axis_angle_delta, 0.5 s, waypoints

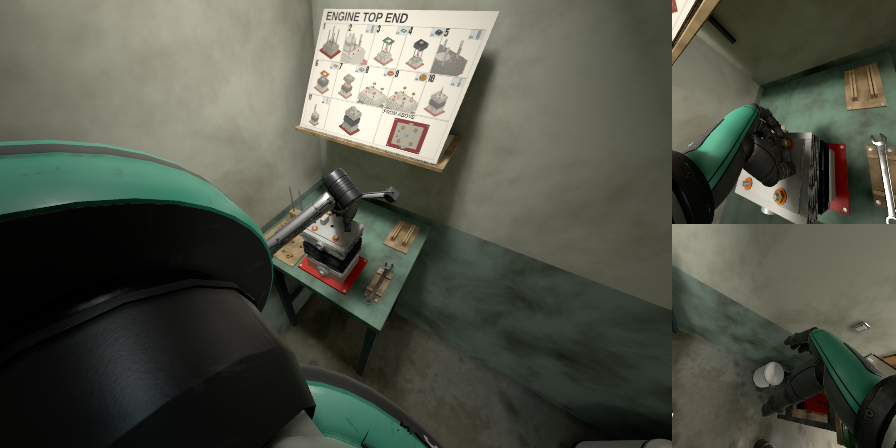R 378 -440 493, 0 0 -100, 100 0 0, 96, tips 15 -12 123, 21 106 124, 4 106 125, -13 107 122, -28 104 102. L 416 343 185, 0 -1 -100, -75 -66 0, 10, tips 17 -29 106, 17 -65 108, 6 -43 74, -10 -41 66, -21 -40 60. Base. Head 43 45. Camera 64 55 641, 51 48 -71, 68 -73 -1

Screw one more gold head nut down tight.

right position: 0.0 0.0 0.0
left position: 0.0 -0.1 0.0; rotation: 0.07 0.02 1.00 8.4; gripper: 0.1; thumb: 0.0 -0.3 0.1; index: 0.1 0.8 0.0; middle: 0.0 -0.1 0.0; ring: 0.0 0.0 -0.1; little: 0.0 0.0 0.0
